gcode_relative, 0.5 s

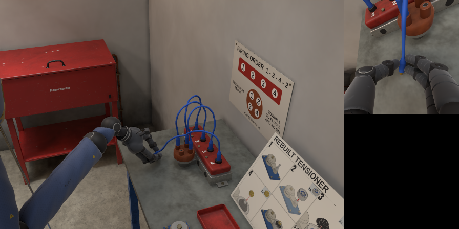R 686 -128 907, 69 5 -72, -32 -88 -37, 11, tips 0 -16 177, 15 17 178, -15 18 178. Base. Camera 231 -1244 1865, 36 76 -54, 90 -43 1

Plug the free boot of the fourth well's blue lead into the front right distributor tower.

G91 G1 X-0.3 Y0.8 Z23.3 A0.0 B0.0 C0.0 S0.0
M100 (thumb) 0.0 10.4 -4.6
M100 (index) 0.0 -7.9 -3.6
M100 (middle) 0.0 -7.5 -3.1
